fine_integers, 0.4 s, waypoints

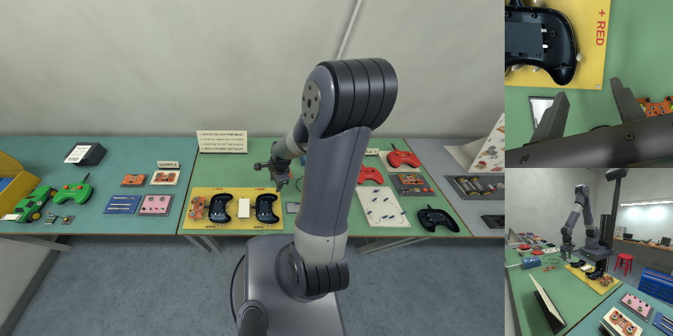R 394 51 85, 0 -1 -100, 94 33 0, 52. Base. Head 0 54. Camera 14 154 740, 58 0 -81, 0 -100 0
39366,5058,8467,18148,25628,-82,5191,0,0,0,17,9505

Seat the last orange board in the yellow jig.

43480,2590,8464,24818,19304,-88,5191,-3,-2,2,38,9494
